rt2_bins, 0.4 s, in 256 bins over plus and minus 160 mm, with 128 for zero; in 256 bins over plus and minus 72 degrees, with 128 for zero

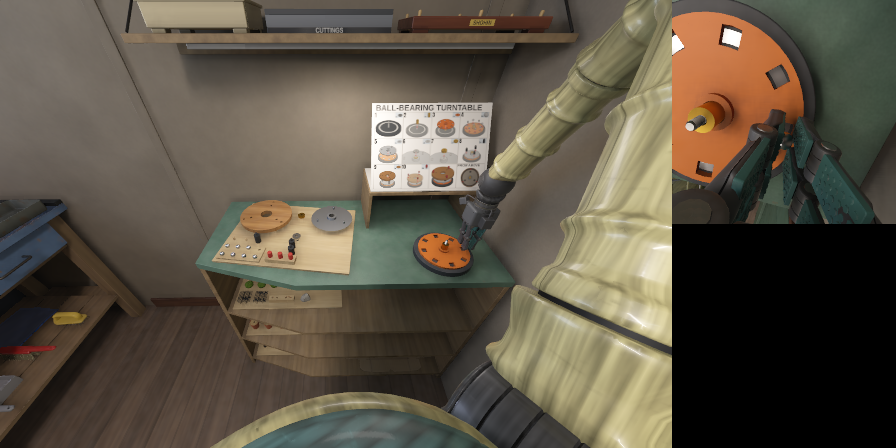R 436 -708 65, 0 1 -100, -42 -91 -1, 11. Camera 126 -41 614, 69 -36 -63, -46 -89 0

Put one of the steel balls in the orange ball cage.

0 129 128 121 128 128 128 255
